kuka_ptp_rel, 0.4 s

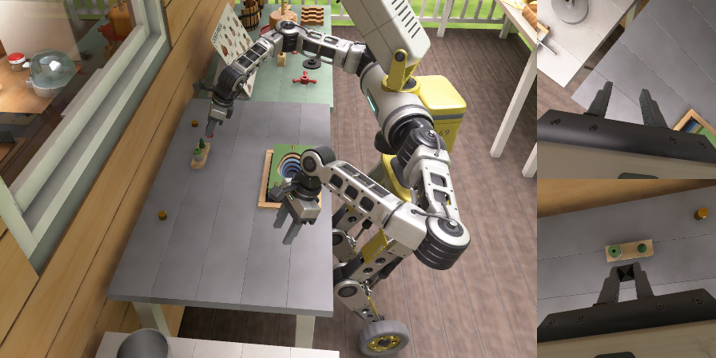R joints 101 32 -102 86 -103 74 63, 583 -165 127, 40 -8 -91, -11 -99 4, 23. L joints 105 80 -92 128 -100 89 65, 397 332 170, 36 11 -93, 30 -95 0, 45. Torso joints 364. Base. Camera 480 1007 956, -5 -74 -67, -100 9 -2

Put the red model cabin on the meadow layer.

R: PTP_REL {A1 0.65, A2 1.50, A3 1.80, A4 16.87, A5 0.47, A6 -1.19, A7 -7.32}
R: GRIP(13.2)
